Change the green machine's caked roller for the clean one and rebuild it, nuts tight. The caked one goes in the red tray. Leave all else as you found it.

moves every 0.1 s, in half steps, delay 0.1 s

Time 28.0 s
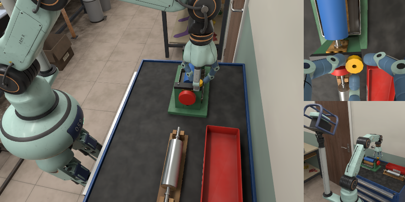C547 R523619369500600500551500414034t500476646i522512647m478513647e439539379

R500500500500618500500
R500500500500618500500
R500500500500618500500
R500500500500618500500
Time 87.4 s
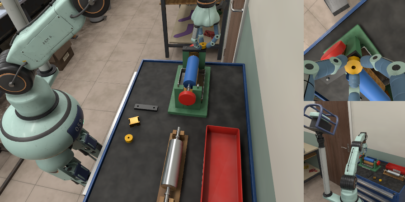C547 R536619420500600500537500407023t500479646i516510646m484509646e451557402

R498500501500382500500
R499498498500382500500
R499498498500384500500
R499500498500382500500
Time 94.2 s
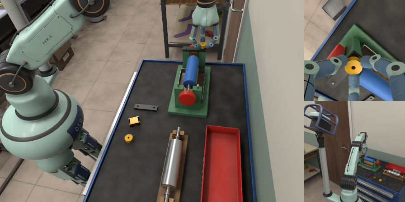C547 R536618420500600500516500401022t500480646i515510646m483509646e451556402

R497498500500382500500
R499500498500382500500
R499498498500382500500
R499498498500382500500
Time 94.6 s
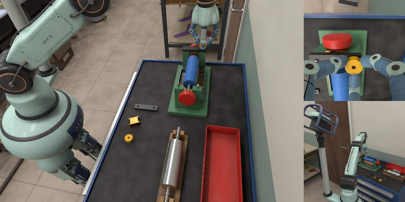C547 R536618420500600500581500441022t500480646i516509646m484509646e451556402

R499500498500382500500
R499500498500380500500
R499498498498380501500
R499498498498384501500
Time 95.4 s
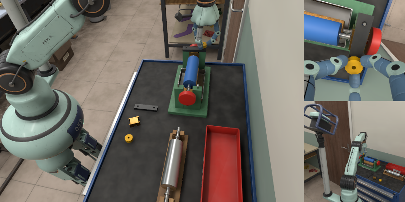C547 R535618420500600500540500591022t500480646i516509646m484510646e451556402

R500500497500382500500
R500500497500382500500
R500500497500382500500
R502500499499380498500
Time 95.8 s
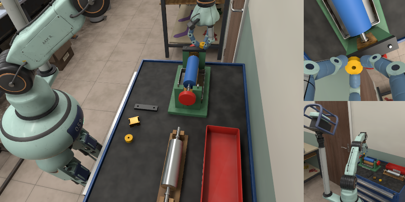C547 R535618420500600500454500589022t500480646i516509646m484510646e451557402

R502500499499382498500
R500498500500384500500
R502498499500390500500i486492493
R502498499500432500500
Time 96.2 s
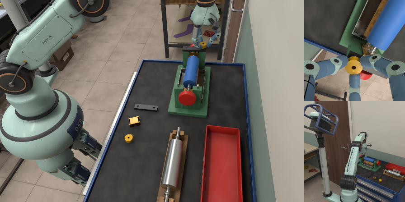C547 R535618420500600500401500511022t500480646i515509646m484510646e451556402

R500494500500476500500
R500490500
R500486500
R500482500
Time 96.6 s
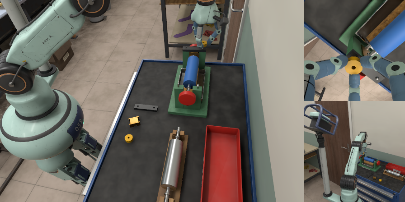C547 R536616420500600500400500500022t500480646i515510646m483510646e451556402

R500478500
R500480500
R500486500
R500492500t500511495i488492493m513494493
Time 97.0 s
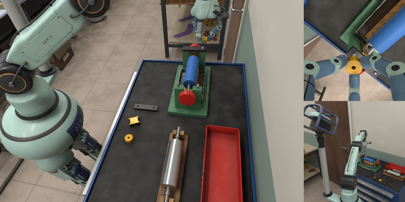C547 R536612420500600500400500501022t500480646i515510646m483510646e451557402

hold
hold
hold
hold
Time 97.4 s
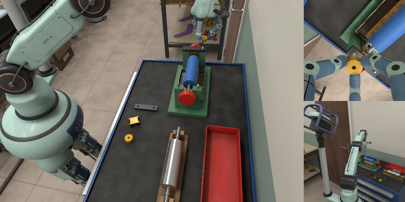C547 R536612420500600500400500501022t500480646i516509646m484510646e451557402

hold
R500502500
Ri486493493m511492494
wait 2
R493498500500510500500
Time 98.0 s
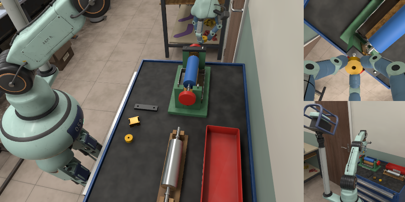C547 R536612420500600500400500501022t500481646i515510646m484510646e451557402

R480498499500522500500
R460506499500546500500
R442516497500570500500
R426522496500588500500i488492493m513494494
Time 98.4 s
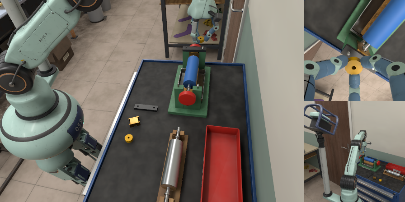C547 R531613420500600500402500519022t500481646i515510646m483510646e447550401

R416524495500600500500
R411526495498606501500
R409528496498608501500
R412532496500608503500
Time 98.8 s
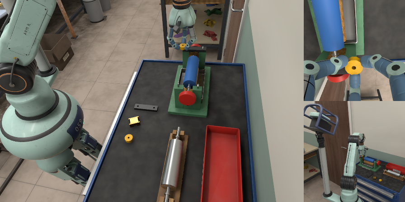C547 R513618419501600500439501579022t500481646i515510646m484510646e432534399

R413536495500606503500
R416554495498602501500
R424574497498592501500
R452592497498560501500
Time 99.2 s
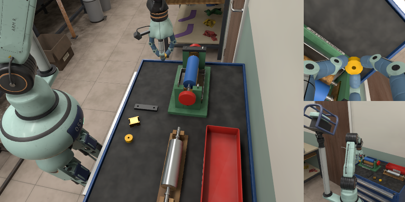C547 R492629418500600499523501597022t500481646i515510646m484510646e420525397

R477602499501528502500
R496584501501508502500
R500558500
R499534498
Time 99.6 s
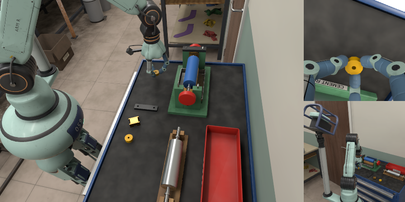C547 R488648417499600499542501591022t500481646i515510646m484510646e427529399

R499516498
R500506500
hold
hold
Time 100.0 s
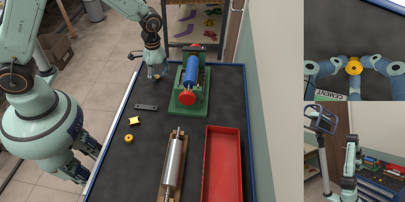C547 R487651417499600499542501591022t500481646i516510646m484510646e428530400

R501500502t501508497i490495496m509494496
Rt500503499i497498499m503498499
R500498500t500499500i501500500m499501500
R500494500t500497500i503501500m497502500
R500482500t500495500i504502500m496503500
R500468500t500482500i516509500m485508500
R500444500500502500500t500473500i525514500m476513500
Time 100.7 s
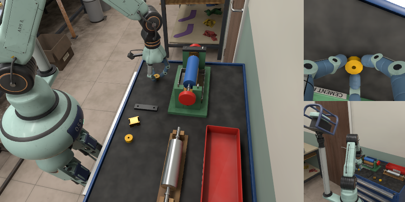C547 R487649417499600499542501591030t500476646i519512647m480513646e426529399

R504424502500508500500t500465500i532518500m469517500
R515412504500530500500t500471500i528515500m473515500
R527414508500556500500
R540430511500578500500
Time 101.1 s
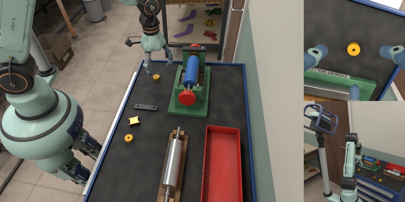C547 R489634418499600499551501586097t500442647i548528648m452528647e420525398

R546450514500590500500i503502499
R549466514499596498500
R549478514499598498500m499500500
R549486514500600500500
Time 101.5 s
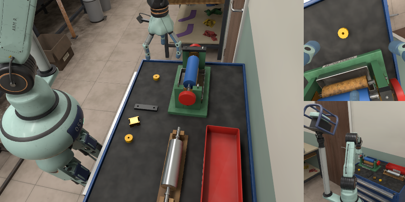C547 R498622420499600499593501537114t500435647i557532647m444533647e422526398

R549492514500600500500
R549494514499600498500
R549496514499600498500
R548496513500600497500
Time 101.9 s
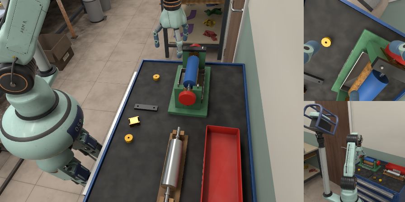C547 R509619424499600499593501463115t500435647i557533647m444532647e430533401

R550494511500602497500
R549494514502600499500
R548496515500596500500
R544496513499590498500
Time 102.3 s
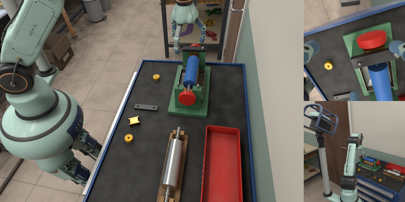C547 R521618427499600500533501406115t500435647i557533647m444532647e441544404

R540498511499582498500
R529502506502562499500
R518506505502536499500
R507502503499516498500
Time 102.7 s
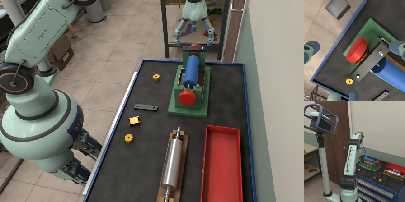C547 R529618429500600501481500402115t500435647i557533647m444532647e446551406

hold
R500500500500500500500
hold
hold
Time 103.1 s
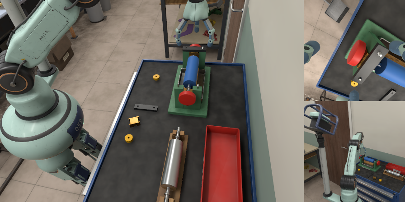C547 R529618429500600500476500403115t500435647i557533647m444532647e447551406

R499510498
R499520498
R500526497
R502524499
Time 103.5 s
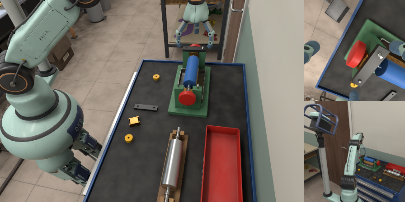C547 R529621429500600500477500403115t500435647i557533647m444532647e447551406

R500514500
hold
hold
R500500500
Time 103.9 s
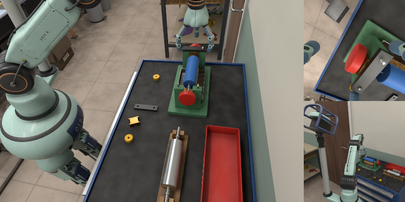C547 R529623429500600500477500403115t500435647i557533647m444532647e447551406

Ri492495500m509495500
Ri490494500
hold
Ri493497500m507496500
Ri489496500m510495499
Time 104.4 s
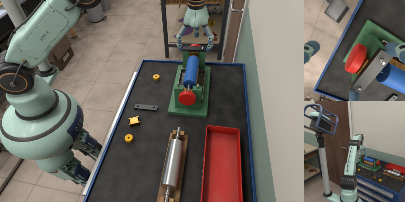C547 R529623429500600500477500403106t500434647i551529646m449529647e447551406

Ri485494500m513494500
Ri482494499m515494499
Ri482494499m518494499
Ri481495499m519495499
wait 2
R500490500
R499478498
